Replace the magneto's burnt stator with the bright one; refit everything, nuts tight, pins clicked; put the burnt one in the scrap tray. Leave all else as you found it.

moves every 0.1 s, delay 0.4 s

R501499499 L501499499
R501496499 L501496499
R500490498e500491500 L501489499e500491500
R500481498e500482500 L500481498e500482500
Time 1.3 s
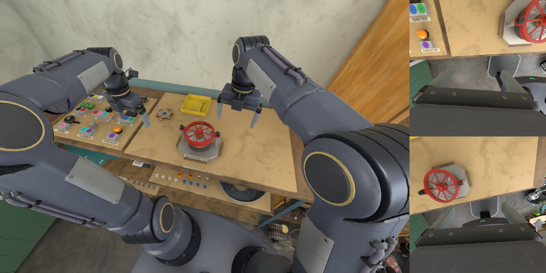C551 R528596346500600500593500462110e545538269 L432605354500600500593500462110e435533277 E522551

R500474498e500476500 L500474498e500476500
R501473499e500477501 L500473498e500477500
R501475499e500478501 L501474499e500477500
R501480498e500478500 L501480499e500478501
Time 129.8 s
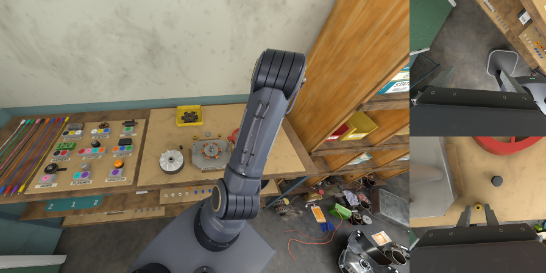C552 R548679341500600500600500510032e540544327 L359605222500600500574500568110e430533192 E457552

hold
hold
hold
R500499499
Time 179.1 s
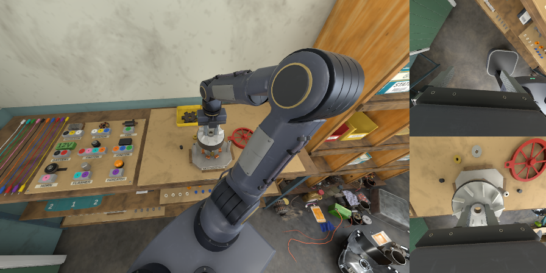C552 R508633357501600500600499510032e543533301 L359605222500600500574500568110e431533192 E457552

R500504498e501505505
Re499500500
R500497499
hold
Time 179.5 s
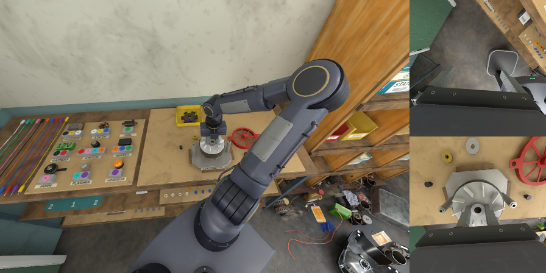C552 R509651358500600501600500510032e559546318 L359605222500600500574500568110e430533192 E457552

hold
R499497499
R499498499
R499503499
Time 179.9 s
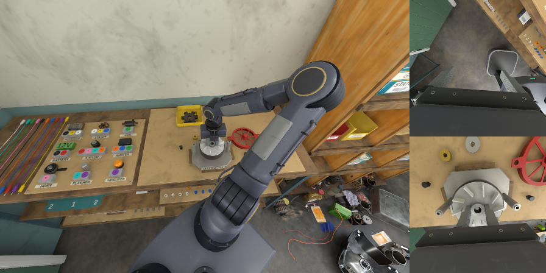C552 R509653358500600501600500510032e560548320 L359605222500600500574500568110e430533192 E457552

R500510499
R500513499
R500512499e501509511
R500508499e499505507
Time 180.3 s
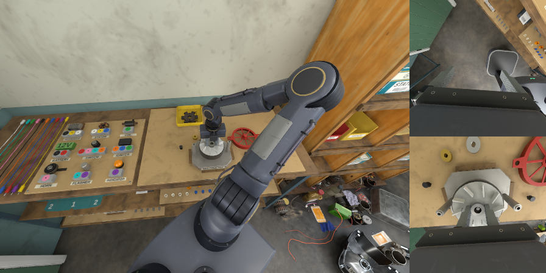C552 R509654358500600501600500510032e560548321 L359605222500600500574500568110e430533192 E457552

Re498501502
hold
hold
R500502499500500501510
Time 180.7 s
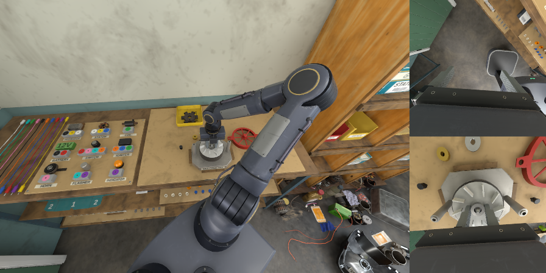C552 R509660358500600500600500510032e561552326 L359605222500600500574500568110e430533192 E457552

hold
hold
R500502499500500500500
R500501499
hold
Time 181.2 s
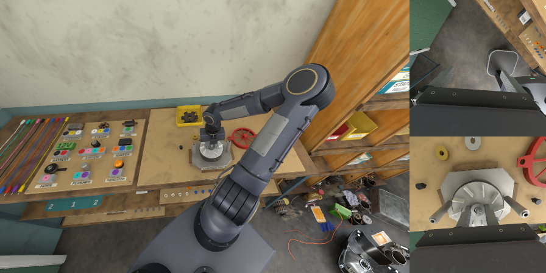C552 R509660358500600501600500510032e561552326 L359605222500600500574500568110e430533192 E457552

R500496499
R500484499
R501470500
R501457502
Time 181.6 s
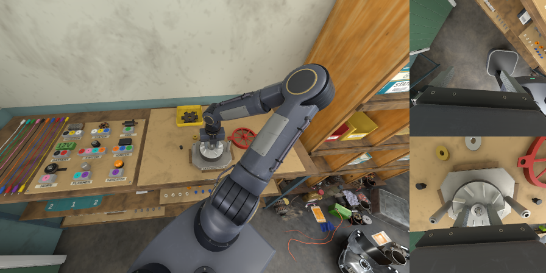C552 R509660358500600501600500510042e561552326 L359605222500600500574500568110e430533192 E457552

R500459510e489481476
R498481526e501505508
R497506540500500500512e511528537
R496526545e511540550
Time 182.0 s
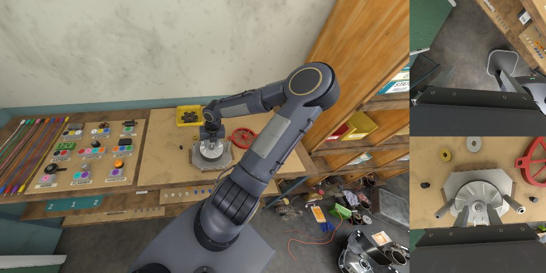C552 R509654358500600501600500510042e560548321 L359605222500600500574500568110e430533192 E457552

R496533544e505541548
R496535542500500500500e503545544
R497534540e503548540
R498533537e502547534
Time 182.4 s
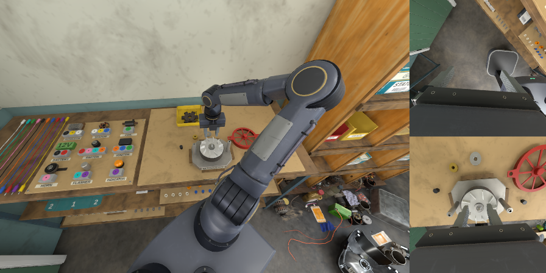C552 R508645368500600501600500510042e560549323 L359605222500600500574500568110e430533192 E457552

R498532532e502545528
R498527521e499534519
R499520511
R500510505
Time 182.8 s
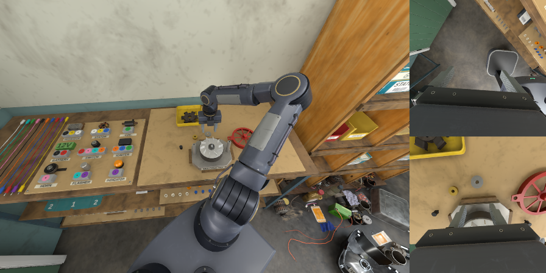C552 R506661387500600500600500510054e562572344 L359605222500600500574500568110e430533192 E457552

R500502501
hold
hold
hold
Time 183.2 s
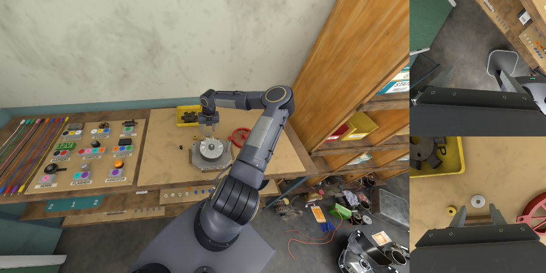C552 R505671395500600500600500510054e562582349 L359605222500600500574500568110e430533192 E457552

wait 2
R500499498
hold
R500499499
hold
R500500499
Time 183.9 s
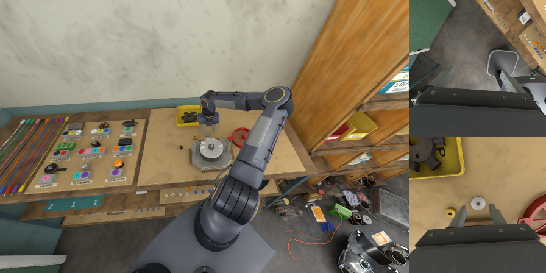C552 R505671395500600500600500510054e562582350 L359605222500600500574500568110e430533192 E457552

R500507499e503511503
R501517499e506521505
R501520499e505521505
R501517500
R500510499
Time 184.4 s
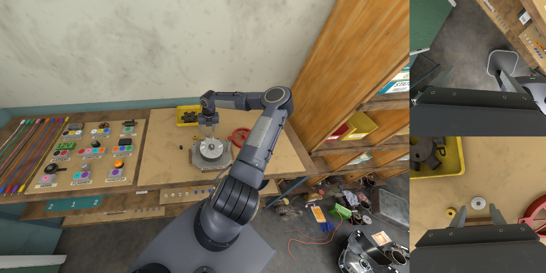C552 R505672395500600500600500510054e562582350 L359605222500600500574500568110e430533192 E457552

hold
hold
R500499499500501500460
R500499499500501500460
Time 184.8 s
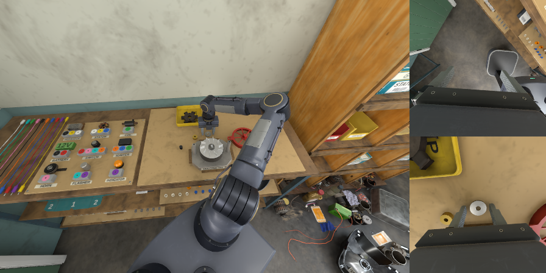C552 R505679395500600500600500510054e563589352 L359604222500600500574500568110e430533192 E457552

R500499499500500500460
hold
R501499499500500500460
R500500499500500500490
R501499499500500500490
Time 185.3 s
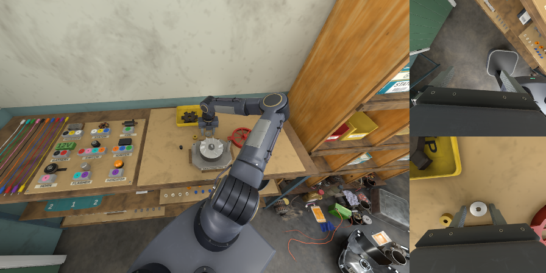C552 R505680395500600500600500509054e563590352 L359604222500600500574500568110e430533192 E457552

R500490499500500500490
R500478499
R501464498
R501454495
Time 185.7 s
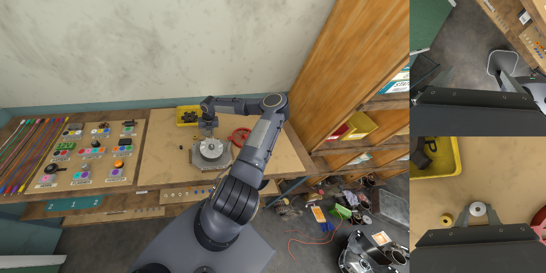C552 R505680395500600500600500509039e563590352 L359604222500600500574500568110e430533192 E457552

R502452486
R502456475
R504466463500500500500
R505474456
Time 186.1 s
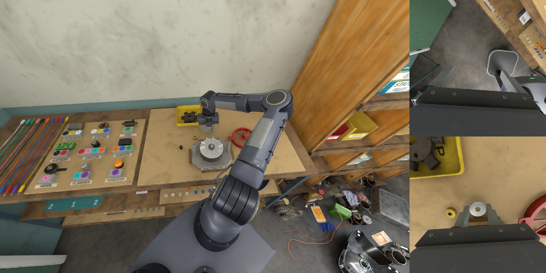C552 R505667394500600500600500509039e564582348 L359604222500600500574500568110e430533192 E457552

R505480451
R505482451
R505486452
R504493457
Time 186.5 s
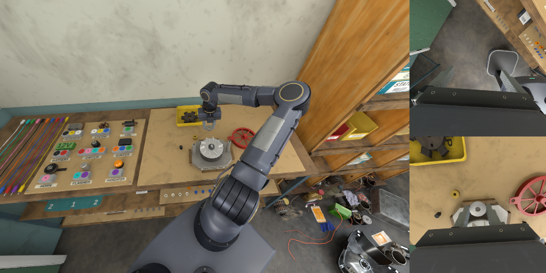C552 R506653383500600501600500509039e566572341 L359605222500600500574500568110e430533192 E457552

R503504469
R502514483
R501513493
hold
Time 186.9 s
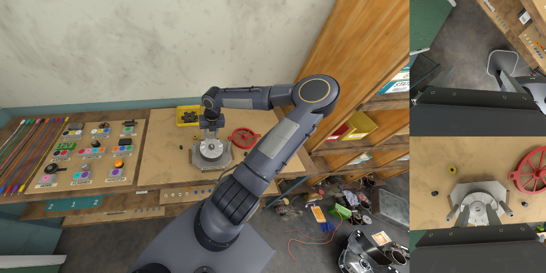C552 R508647362500600501600500509039e569557324 L359605222500600500574500568110e430533192 E457552

hold
hold
R501500500
R502502501
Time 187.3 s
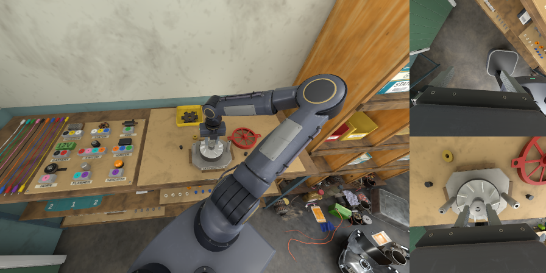C552 R509651357500600500600500509039e570557323 L359604222500600500574500568110e430533192 E457552

R501507501
R501512500
R500514499
R500513499
R500508499
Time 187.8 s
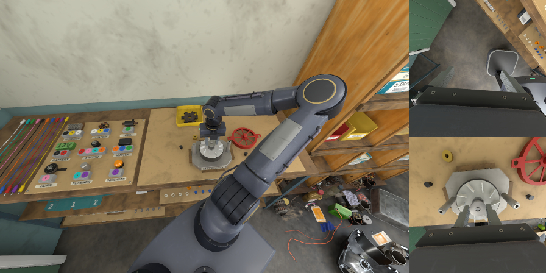C552 R509652358500600500600500509039e570557324 L359605222500600500574500568110e430533192 E457552

hold
hold
hold
R500501499500500500510
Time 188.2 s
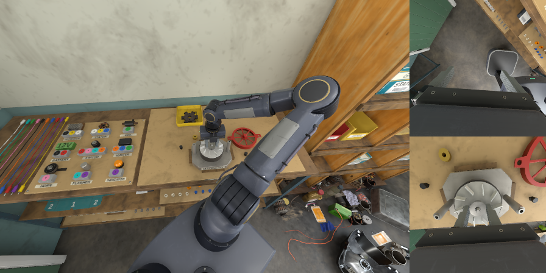C552 R509657358500600500600500509039e570560327 L359605222500600500574500568110e430533192 E457552

R500501499500500500506
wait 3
R501500499
R501493499
R501481499
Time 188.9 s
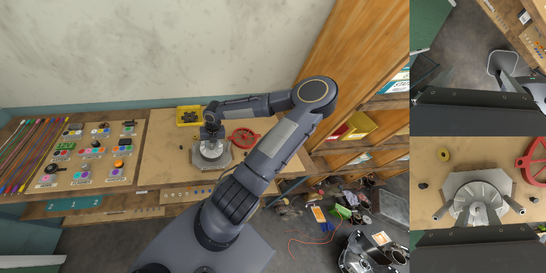C552 R509657358500600500600500510039e570560328 L359605222500600500574500568110e430533192 E457552

R499468502
R496458505
R489467514
R480490527
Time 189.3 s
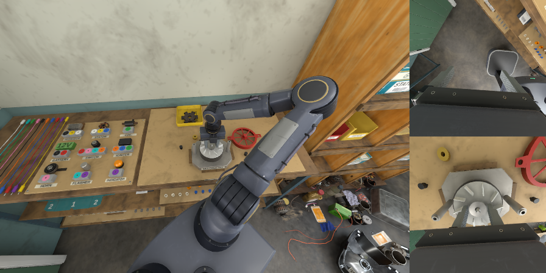C552 R509657358500600500600500509045e570560327 L359604222500600500574500568110e430533192 E457552

R473513535
R472524537
R473528536
R473530536
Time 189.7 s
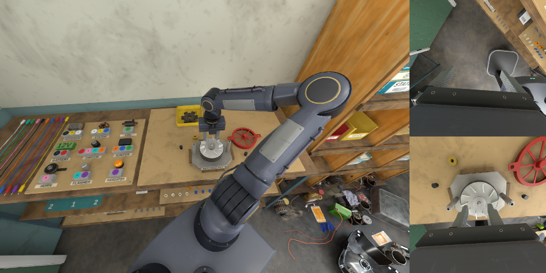C552 R506643362500600501600500509045e567556326 L359605222500600500574500568110e430533192 E457552

R475530532
R478532528e481536530
R485530520e490537523
R492528512e495534517
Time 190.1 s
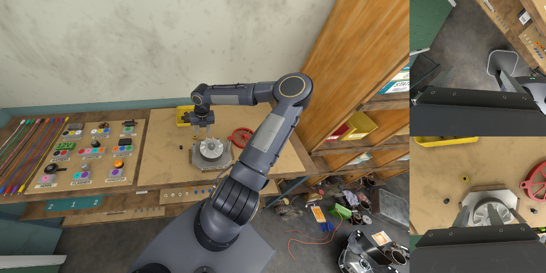C552 R495652377500600500600500510045e559570345 L359605222500600500574500568110e430533192 E457552

R497520504
R500510500
hold
hold
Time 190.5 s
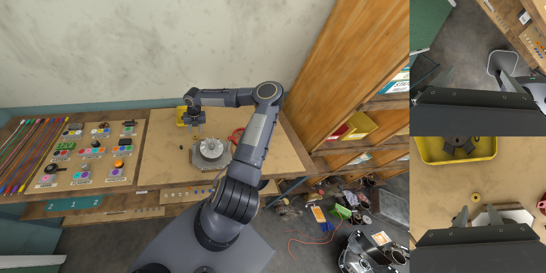C552 R487664387500600500600500510045e554581353 L359605222500600500574500568110e430533192 E457552

hold
R500511499
R500522499e501521506
R500525499e504527506
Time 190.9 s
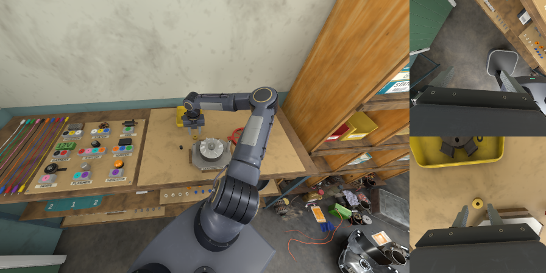C552 R486669388500600500600500510045e553587356 L359605222500600500574500568110e430533192 E457552

R500518499e503520504
R500509499
R500503499
hold
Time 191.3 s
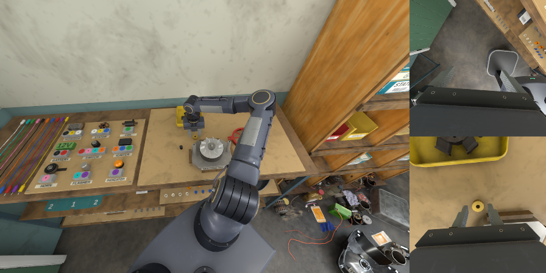C552 R486676388500600500600500510045e554593357 L359605222500600500574500568110e430533192 E457552

R501499499500500501460
R501499499500500501460
R501499499500500500460
R500499499
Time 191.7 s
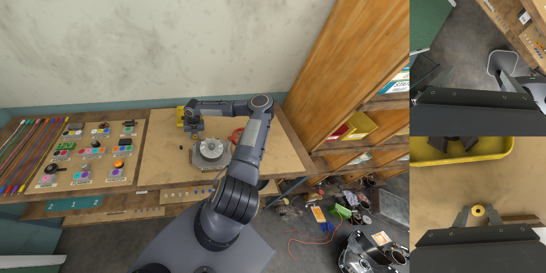C552 R486679388500600500600500509045e554596358 L359605222500600500574500568110e430533192 E457552

R500499499500500500460
hold
R500497499
R500488499500496500500
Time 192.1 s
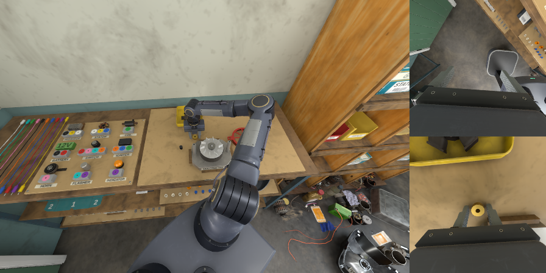C552 R486679388500600500600500510034e554596358 L359605222500600500574500568110e430533192 E457552

R501475499500492500500
R502461498501488500500
R504454495500486500500
R510453486500484500500
R517457477500483500500
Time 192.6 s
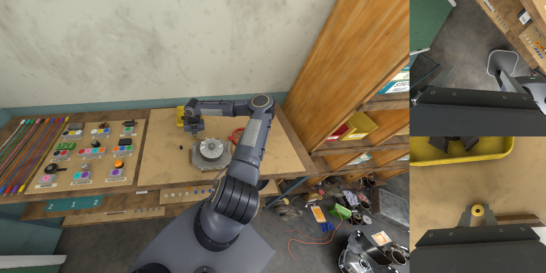C552 R486677388499600500599501511029e554595358 L359605222500600500574500568110e430533192 E457552

R525466468500484499500
R529475463500484499500
R530481460500484500500
R530484460500484500500e530484465
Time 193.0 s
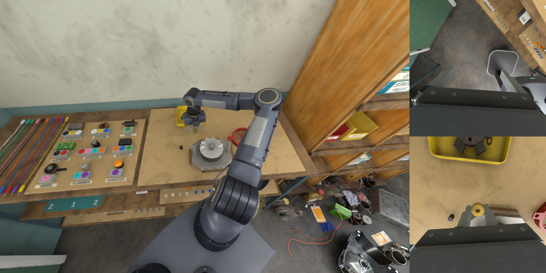C552 R487661386499600500595501530029e557585353 L359605222500600500574500568110e430533192 E457552

R529488462499484500500
R526495466499484500500
R518506476499486500500
R509515487500490500500
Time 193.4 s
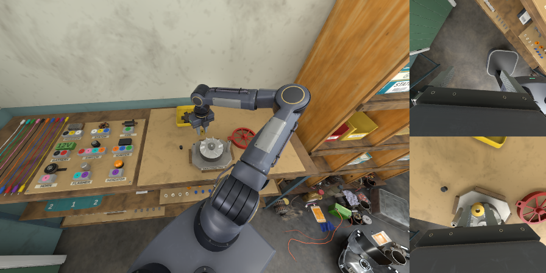C552 R498649372500600501586500551029e569574341 L359605222500600500574500568110e430533192 E457552

R503513495500494500500
hold
hold
hold
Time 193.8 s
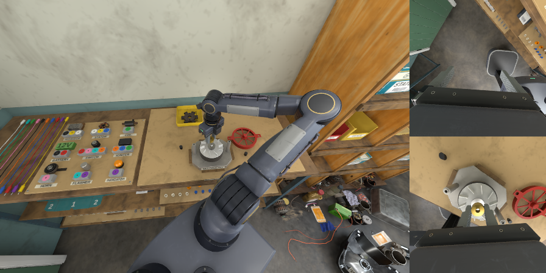C552 R508648358499600500571500570029e579572329 L359604222500600500574500568110e430533192 E457552

hold
R501501500
R501504500
R500507499
R500507499
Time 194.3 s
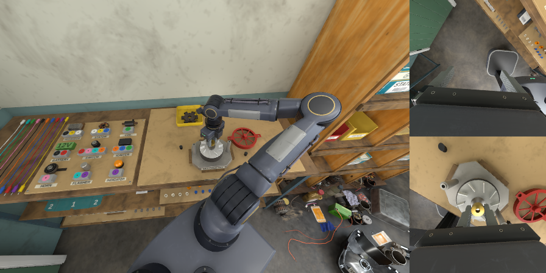C552 R509651358499600500569500573029e580573329 L359605222500600500574500568110e430533192 E457552

R500506499
hold
R501502499
hold
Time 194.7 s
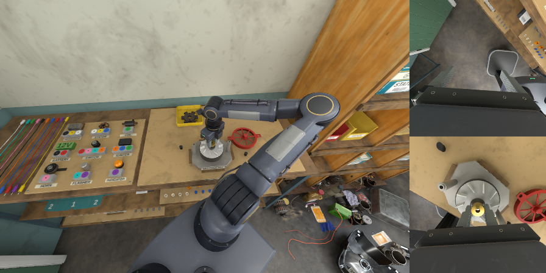C552 R509653358499600500569500573029e580574330 L359605222500600500574500568110e430533192 E457552

hold
R501502499500520500500e497496500
R501502500500540500500
R501502499500551500500
R501502499500551500500
R501502499500551500500e491484494
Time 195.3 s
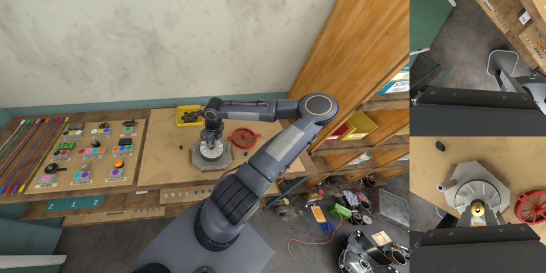C552 R509654358499600501569500573029e580575331 L359605222500600500574500568110e430533192 E457552

R501502499500551501500
R501502499499551501500
R500502499499548501510
R500502499500531501509
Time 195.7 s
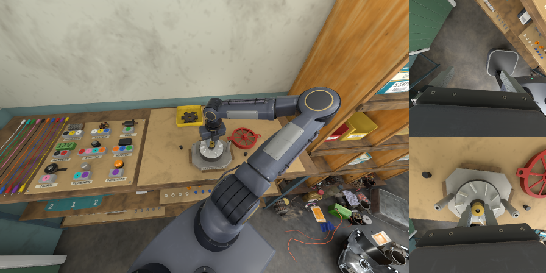C552 R509654358500600501598500520029e576568329 L359605222500600500574500568110e430533192 E457552

R500502499500513500500
hold
R500500500
hold
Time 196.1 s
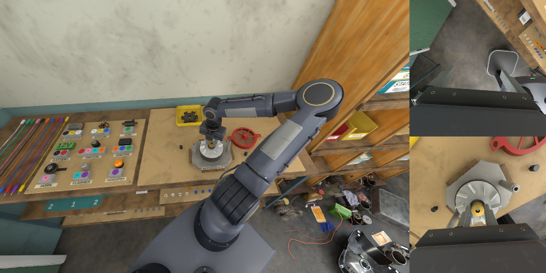C552 R509653358500600500587500451029e572561326 L359604222500600500574500568110e430533192 E457552

R501497499
R501490499
R500484499500497500500
R500487499500480500500
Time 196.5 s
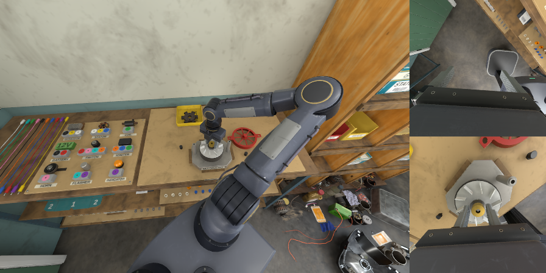C552 R509654358500600500581500442038e571559326 L359604222500600500574500568110e430533192 E457552

R500494498500462500462e513514504
R500499499500452500500e516522509
R500500499500453500500
R500500499500470500500
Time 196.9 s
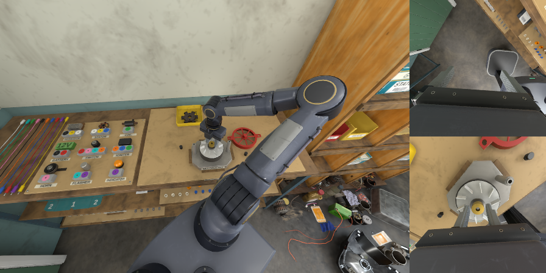C552 R509650358500600500584500445038e571558323 L359604222500600500574500568110e430533192 E457552

R501499499501488500500
hold
R500500499500500500500
R500503500
